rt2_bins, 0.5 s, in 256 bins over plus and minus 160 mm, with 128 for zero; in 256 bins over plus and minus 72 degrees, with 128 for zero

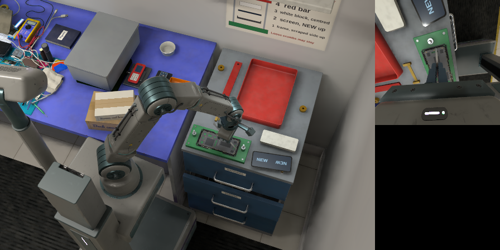R 378 -310 84, 2 1 -100, -100 7 -2, 4. Base. Camera -461 -603 1689, 44 25 -86, 43 -90 -4

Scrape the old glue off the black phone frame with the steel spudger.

0 124 125 128 128 128 92 254 128 128 128
